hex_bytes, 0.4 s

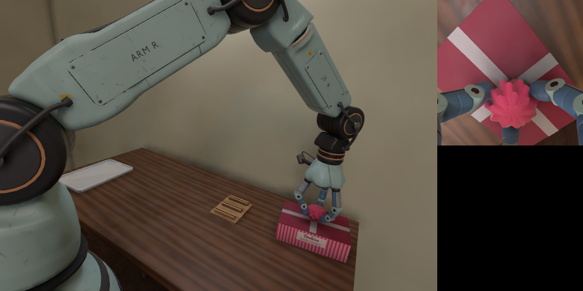R 286 351 532, 0 100 3, 99 0 -10, 39, tips 0 -26 147, 24 15 146, -24 14 146. Base. Camera 435, 2 33 94, 100 -7 0

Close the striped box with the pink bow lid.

80080080080080080095C8006C38399598C98626BE8B3852800800800
